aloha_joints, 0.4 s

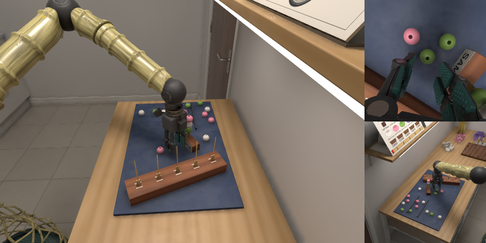R joints 115 3 -71 111 72 -64 11, 463 -709 69, 0 0 -100, 89 -45 0, 44. Torso joints 611. Base. Camera -141 -918 647, 77 23 -59, 29 -96 0
[2.000, 0.044, -1.240, 1.945, 1.265, -1.111, 0.197, 0.39, 0.611, 0.000, 0.000, 0.000]

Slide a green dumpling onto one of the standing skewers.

[1.982, 0.051, -1.202, 1.952, 1.298, -1.069, 0.184, 0.33, 0.611, 0.000, 0.000, 0.000]
